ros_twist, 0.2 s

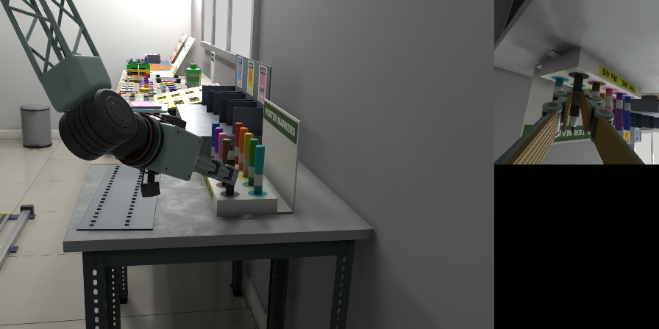R 965 -397 86, 66 62 -42, -68 73 0, 16. Base. Camera 823 -1379 388, 18 94 -27, 98 -18 4

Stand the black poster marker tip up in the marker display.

twist: {linear: {x: 0.000, y: 0.000, z: -0.026}, angular: {x: 0.00, y: 0.00, z: 0.00}}
gripper: {position: 0.000}
cmd_vel: {linear: {x: 0.000, y: 0.000}, angular: {z: 0.00}}
